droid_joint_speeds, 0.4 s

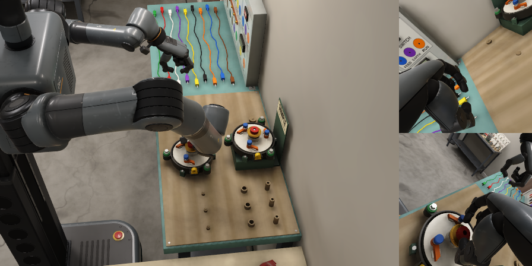R joints 108 38 -139 101 15 28 56, 449 15 74, 1 1 -100, -35 94 0, 16, tips 17 24 108, 26 69 109, 6 44 75, -13 40 66. L joints -21 49 -4 143 25 -74 36, 425 301 117, 0 0 -100, -100 -1 0, 9, tips 17 -28 108, 25 -64 109, 6 -44 75, -13 -40 66. Torso joints 720. Base. Camera 367 -922 1148, 7 67 -74, 99 -10 1

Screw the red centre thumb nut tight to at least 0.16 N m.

[-0.36, -0.44, 0.48, -1.07, -1.34, 1.51, -0.48, 0.84, 0.000, 0.000, 0.000, 0.000, 0.000, 0.000, 0.000, 0.000, 0.000, 0.000, 0.000, 0.000, -0.02, 0.00, 0.01, 0.00, 0.01, 0.01, -0.01, 0.91, 0.000, 0.000, 0.000, 0.000, 0.000, 0.000, 0.000, 0.000, 0.000, 0.000, 0.000, 0.000, 0.001, 0.000, 0.000, 0.000]
